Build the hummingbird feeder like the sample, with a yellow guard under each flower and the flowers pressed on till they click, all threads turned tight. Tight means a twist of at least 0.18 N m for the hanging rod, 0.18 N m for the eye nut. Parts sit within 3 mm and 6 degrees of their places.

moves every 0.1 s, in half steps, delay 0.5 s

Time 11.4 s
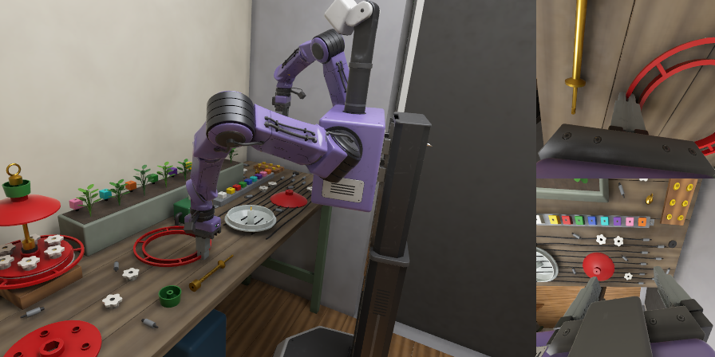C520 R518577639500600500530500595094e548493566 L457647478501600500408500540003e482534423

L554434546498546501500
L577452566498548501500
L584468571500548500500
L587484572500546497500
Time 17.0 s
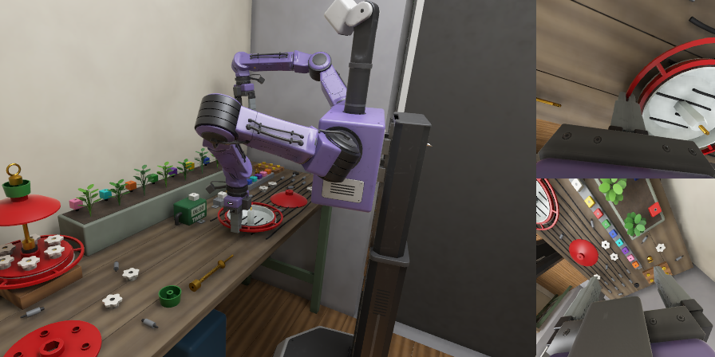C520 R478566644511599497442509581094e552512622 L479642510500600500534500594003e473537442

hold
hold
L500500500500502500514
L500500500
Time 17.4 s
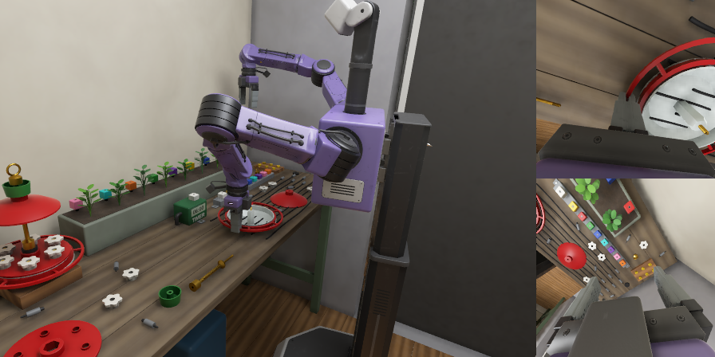C520 R479559657500600500446501584094e556518629 L479642510500600500534500594003e473537442

R499500498 L500500500
L500472500
L500430500500500500540
L488414481501496502500
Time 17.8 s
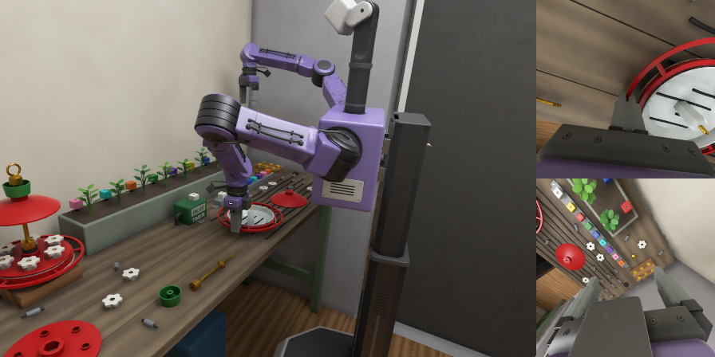C520 R479559658500600500446500584094e557518629 L479642510500600500534500594003e473537442

L470436452500490503500e532476424
L448466421501486504500e536500403
L434484399502482506500e543514390
L426490390502480509500e552518388
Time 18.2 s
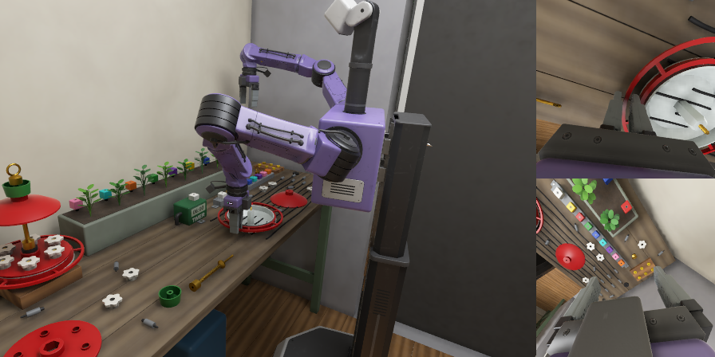C520 R479559658500600500446500584094e557518629 L479641510500600500534500594017e473537442

L427492387502480509500e558528393
L425494388500480510500e560536402
L425494388500480510500
L424498387500478510500
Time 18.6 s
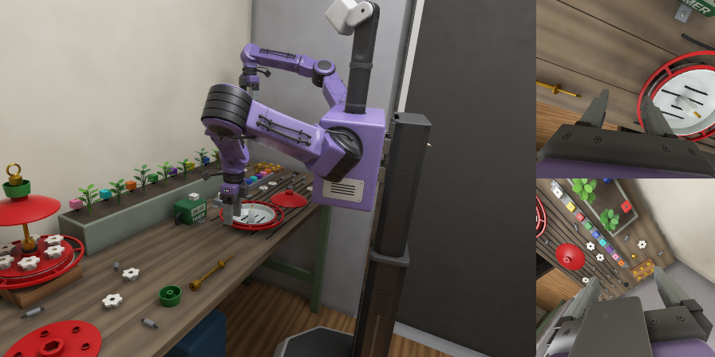C520 R479559658500600500446500584094e557518629 L475629503498600501530500595057e479532430

L424500384499478508500
L424500384499478508500
L424500384497480510500
L423502385499480511500
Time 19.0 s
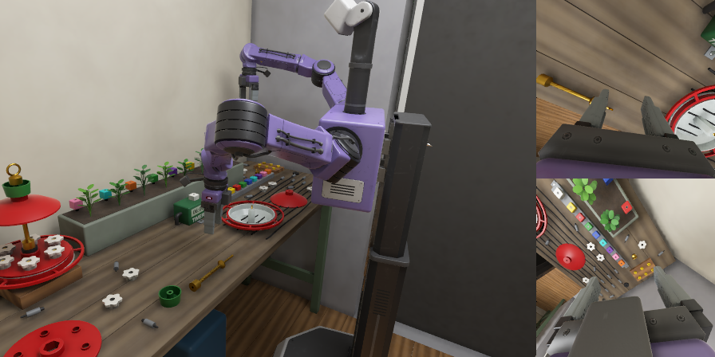C520 R479559657500600500446500584094e557518629 L462627484493600502519499598057e489536411

L423504385497478510500
L424504384497478510500
L424504384497478510500
L423506382497480510500
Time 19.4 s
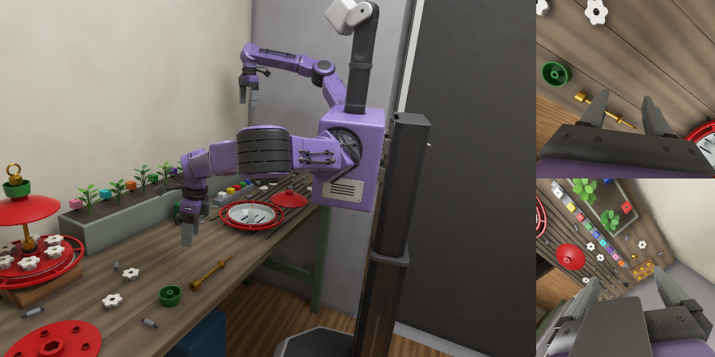C520 R479559657500600500446500584094e557518629 L448627465488599502506499600057e499544398

L423508382497478510500
L424510384496478511500
L424510384496478511500e482494509
L424510384496480511500
